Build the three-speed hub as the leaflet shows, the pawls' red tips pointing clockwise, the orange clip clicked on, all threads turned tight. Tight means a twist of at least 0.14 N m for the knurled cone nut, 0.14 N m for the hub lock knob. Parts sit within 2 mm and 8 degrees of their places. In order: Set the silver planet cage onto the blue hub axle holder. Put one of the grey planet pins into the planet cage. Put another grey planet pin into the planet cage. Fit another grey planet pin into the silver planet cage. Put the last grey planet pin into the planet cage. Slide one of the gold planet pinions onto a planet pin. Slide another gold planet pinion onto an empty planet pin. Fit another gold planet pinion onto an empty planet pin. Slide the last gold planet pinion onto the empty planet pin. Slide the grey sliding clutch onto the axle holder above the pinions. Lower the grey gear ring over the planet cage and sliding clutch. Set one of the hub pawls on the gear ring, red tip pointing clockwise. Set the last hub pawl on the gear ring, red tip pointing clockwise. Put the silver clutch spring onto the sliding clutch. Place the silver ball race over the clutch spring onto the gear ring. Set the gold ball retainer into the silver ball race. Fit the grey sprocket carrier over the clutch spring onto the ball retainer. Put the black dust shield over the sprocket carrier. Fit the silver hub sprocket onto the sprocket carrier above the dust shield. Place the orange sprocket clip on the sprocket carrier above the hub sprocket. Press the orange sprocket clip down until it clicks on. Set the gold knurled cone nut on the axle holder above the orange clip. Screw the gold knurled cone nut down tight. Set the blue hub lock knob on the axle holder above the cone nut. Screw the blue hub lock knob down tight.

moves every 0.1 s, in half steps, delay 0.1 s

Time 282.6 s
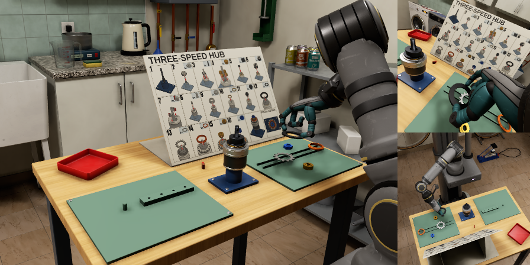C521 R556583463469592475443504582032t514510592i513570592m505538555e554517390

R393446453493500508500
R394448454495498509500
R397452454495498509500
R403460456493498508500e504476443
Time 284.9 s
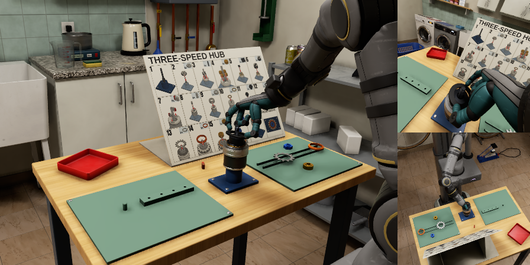C521 R522578447463588471442503582032t513510592i513570592m505538553e552506369

hold
R497502497502500494500
R497502497509500487500
R497502497514500480500
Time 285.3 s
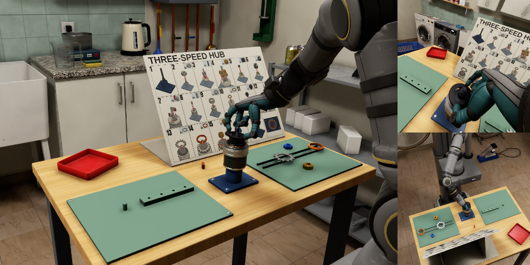C521 R521579447466590473442503582032t513510592i513570592m505538553e552506368

R498502499518500476500
R497504500515500479500
R497508500509500487500
R499512502
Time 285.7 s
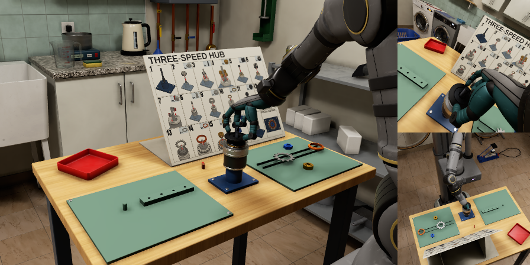C521 R521580447477595481443503582032t513510592i513570592m505538553e554504365

R500514503
R500512503
hold
R500502500
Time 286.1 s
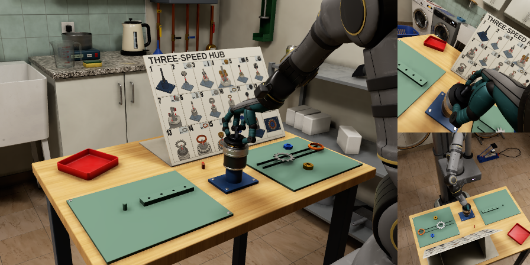C521 R521582447478596481443503582032t513510592i513570592m505538553e553504365

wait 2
Rt501508498i501492498
Rt500499500i500499500
R505498504t500499501i500501501
R511492509t501498502i500502502
R526488519t500499502i500502502
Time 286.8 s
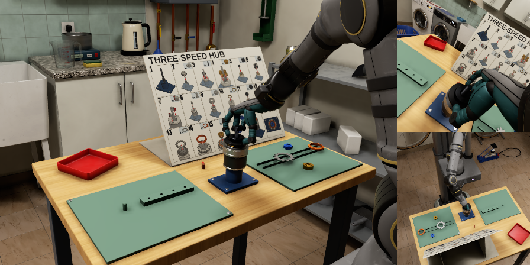C521 R522581447478596481443503582033t514508593i513571593m505538553e553504365

R544490532m500499502e483512523
R563500549t499499500m500499505
R579512562m500499506
R588528573500500497500m500499506
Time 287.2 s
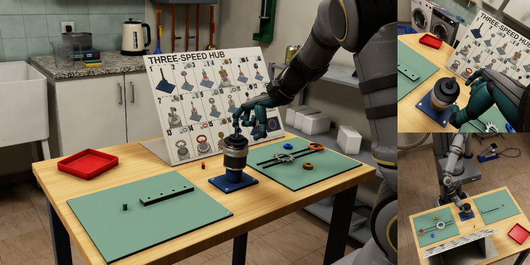C521 R529581453478596481443503582034t513508594i513572594m505537556e551506368

R592540577m500500504
R590550577m500500503
R588556575
R584558572
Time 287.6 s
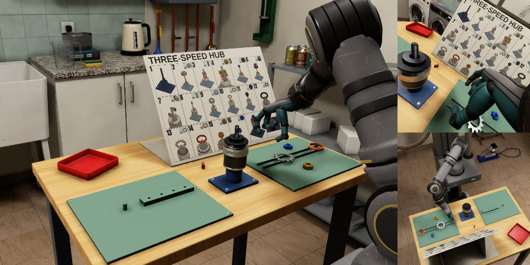C521 R545588466479596480442504582034t513507594i513572594m505536562e549514384

R576558565e525568579
R561554552
R543548536501502498500
R523534522
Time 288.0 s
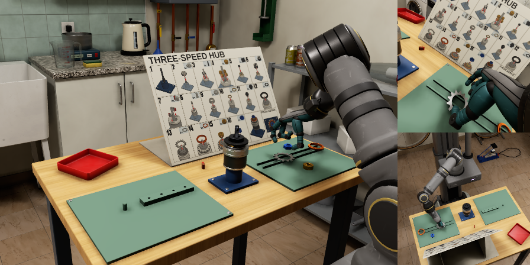C521 R558598477479596480442504582034t513507594i513572594m505536562e553526399

R509518511
hold
R500500500
hold
hold
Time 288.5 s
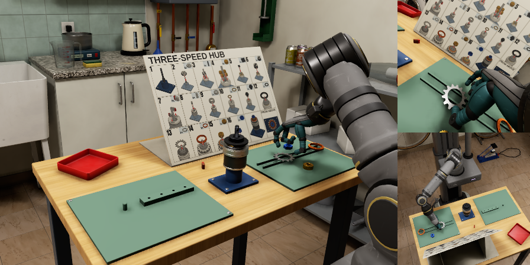C521 R560601479480596481443504582034t513507594i513572594m505536562e555530402

R494508495
R488518492
R487526491
R491526495
R495518496
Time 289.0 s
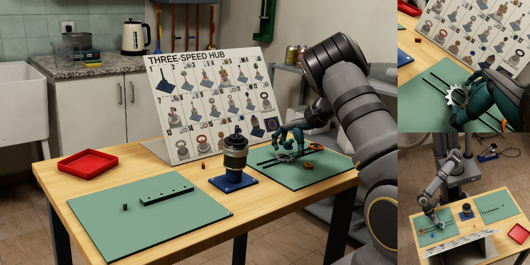C521 R558604478480596481443504582034t513507594i513572594m505536562e554530402

hold
hold
Rt500500499i499500500
hold
Rt500501498i500498497
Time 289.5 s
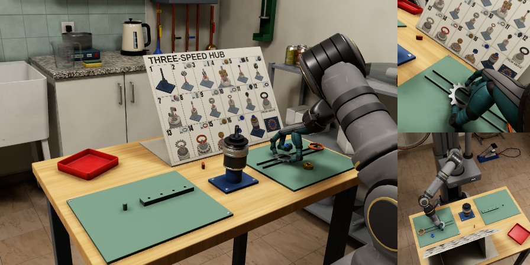C521 R558606478480596481443504582035t513507594i513572594m505536562e554530402

Rt500506497i500495497
hold
Rt499502500i500498500
Rt499506500i501491499m500500498
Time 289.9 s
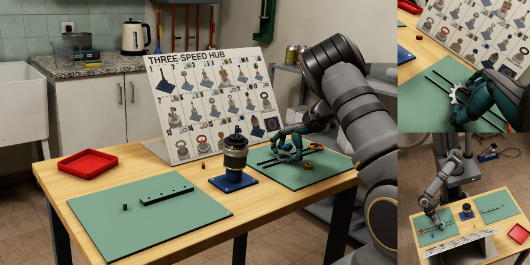C521 R558606477480596481443504582031t514510592i513570592m505536562e554530402

Rt500512499i502485497m500500497
Rt501515498i503484497
Rt501516497i502485496m500500497
hold
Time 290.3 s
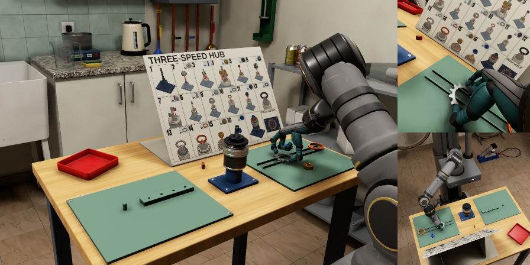C521 R558606478480596481443504582031t513509592i513569592m505536560e554530402

Rm500500497
R500498500
R498484499
R494466495499500502500m500500498
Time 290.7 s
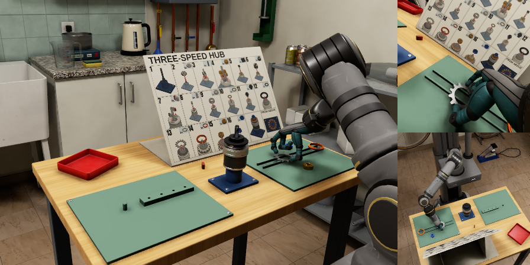C521 R558606477480596481443504582031t514509593i513569592m505537557e554530402

R479440482497500503500
R461424469496500507500
R444414455495500509500t500516496m500501498
R433414446494500510500e479442435
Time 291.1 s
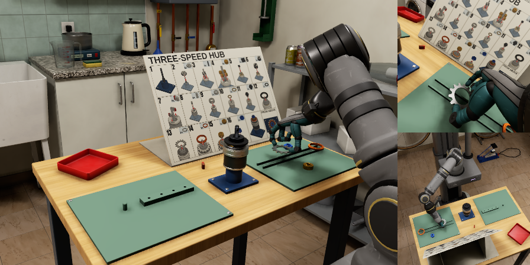C521 R555597475478595480443504582031t514509593i513569592m505537555e553525397

R426416439492498509500e482444426
R421420435492498509500e488446421
R421422432492500509500e501448419
R421424432491500511500e509450418
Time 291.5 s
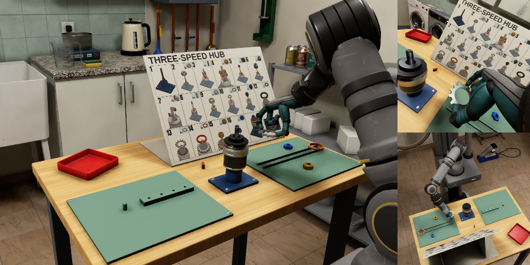C521 R542582464473593477443504582031t514509593i513569592m505538553e550514385

R423430436494500510500e518458423
R427440440494498510500
R438462450
R453486460496500505500
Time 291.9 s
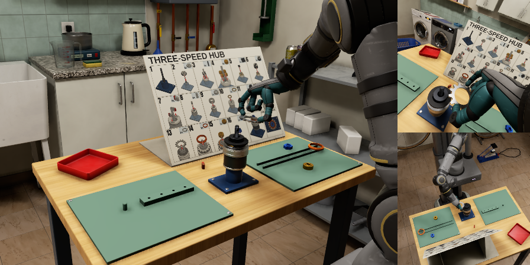C521 R528570453467591473443503582031t514509593i513569592m505538553e552506371

R471518475496500502500
R485540487
R494550498
R499548502499500502500
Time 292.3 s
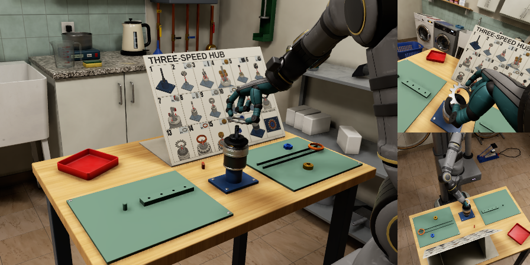C521 R522572447465589471442504582031t514509593i513569592m505538553e554505367

R500532500
hold
hold
hold
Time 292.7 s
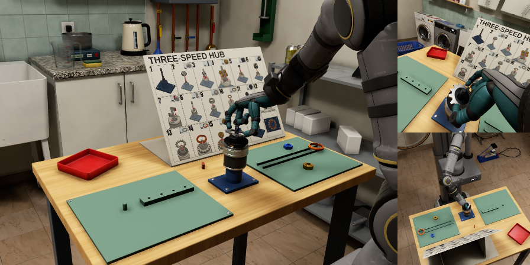C521 R521577447465589471442504582031t514509593i513569592m505538553e553506368

hold
R500500503
R502502504
R502504504
R500506503
R499506502
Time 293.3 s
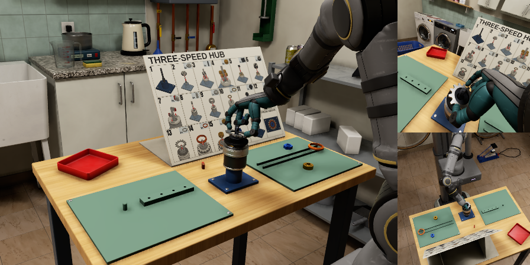C521 R522578447465589471442504582031t514509593i513569592m505538553e552506369

R497504500
R497502497
hold
R497502497504500495500
